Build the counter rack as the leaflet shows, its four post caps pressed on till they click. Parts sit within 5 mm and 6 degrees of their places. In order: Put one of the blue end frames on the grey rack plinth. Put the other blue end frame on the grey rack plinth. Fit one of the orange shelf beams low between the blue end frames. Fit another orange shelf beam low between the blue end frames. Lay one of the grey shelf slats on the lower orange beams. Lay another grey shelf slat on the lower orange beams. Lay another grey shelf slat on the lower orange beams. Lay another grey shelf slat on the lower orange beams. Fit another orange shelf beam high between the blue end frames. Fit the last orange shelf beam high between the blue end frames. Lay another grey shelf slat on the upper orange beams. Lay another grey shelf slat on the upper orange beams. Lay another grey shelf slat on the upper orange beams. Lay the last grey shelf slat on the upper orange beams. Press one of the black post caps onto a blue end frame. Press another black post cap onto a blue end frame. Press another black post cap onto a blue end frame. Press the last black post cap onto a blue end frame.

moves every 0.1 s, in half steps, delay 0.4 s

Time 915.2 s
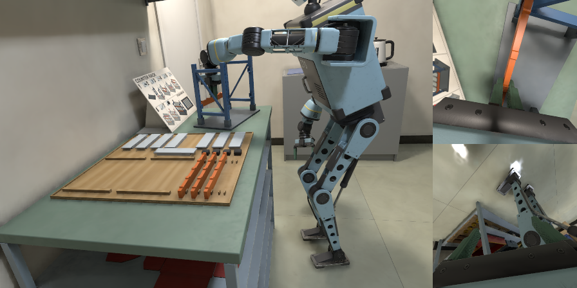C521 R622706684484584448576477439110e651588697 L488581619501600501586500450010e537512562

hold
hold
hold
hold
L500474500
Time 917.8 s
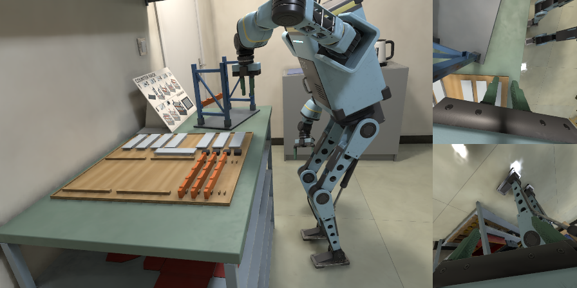C521 R622706684484584448576477439110e652588697 L528566551501600501592500461027e559488485

L462520401e537528464
L462520404497496500500e531532469
L462518404498494501500e525540471
L460520403500494500500
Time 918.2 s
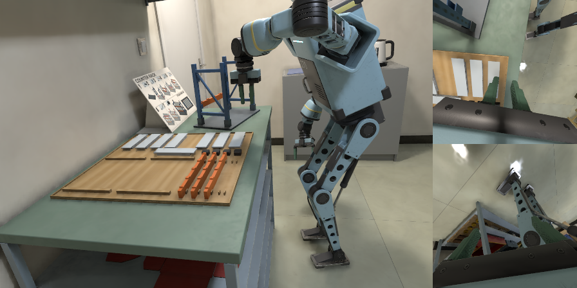C521 R622706684484584448576477439110e651588697 L522570529501600501594500465027e570498471

L460520403500496500500
L462520404498496501500
L462518404498494501500
L459518404e496508501
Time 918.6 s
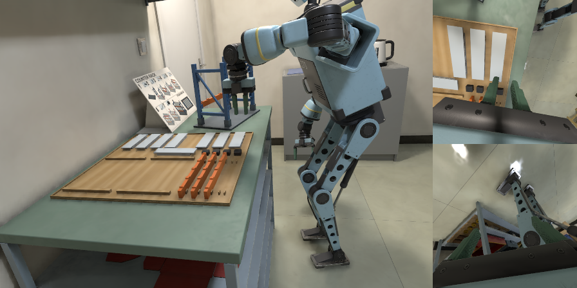C521 R622706684484584448576477439110e652588697 L515574510501600501595500468027e575503466

L460520403498496501500e488508505
L459518404498494501500e484508508
L462520404e476514512
L460518406501496502500e470514517
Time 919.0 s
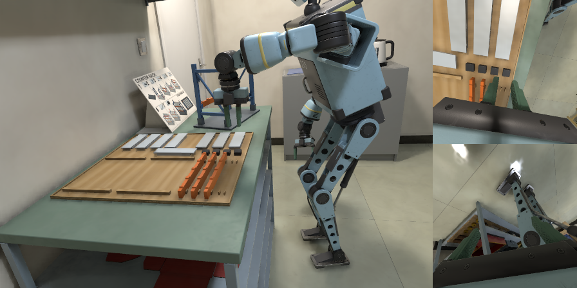C521 R622706684484584448576477439110e652588697 L506579486501600501596499472027e577508464

L461520407498494501500e460518523
L461518413
L468526430498498501500
L480540457
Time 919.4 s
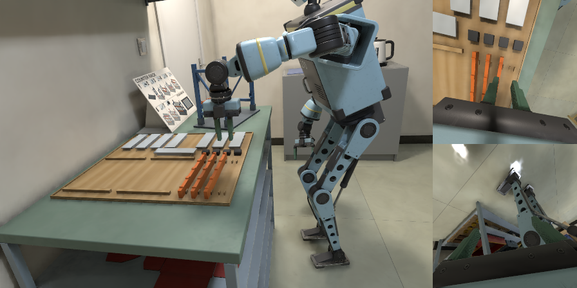C521 R622706684484584448576477439110e652588697 L498583465501600501597499475027e572511467

L489540478
L494522492
L499506498500498500500
hold
